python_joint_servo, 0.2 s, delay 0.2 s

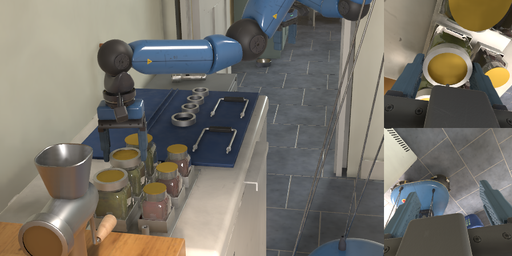R joints 18 15 88 0 -103 -18, 506 -352 85, 0 0 -100, 0 -100 0, 94. L joints 66 31 68 0 -99 -120, 304 706 115, 0 0 -100, -81 -58 0, 71. Torso joints 799. Base. Camera -558 1522 677, 58 -71 -40, -79 -62 -5
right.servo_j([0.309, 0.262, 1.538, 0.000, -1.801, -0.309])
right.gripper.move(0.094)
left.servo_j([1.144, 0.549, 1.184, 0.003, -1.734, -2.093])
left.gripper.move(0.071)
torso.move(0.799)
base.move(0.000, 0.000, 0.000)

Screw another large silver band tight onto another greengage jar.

right.servo_j([0.308, 0.263, 1.538, -0.001, -1.801, -0.308])
left.servo_j([1.143, 0.546, 1.183, -0.001, -1.729, -2.818])
left.gripper.move(0.059)
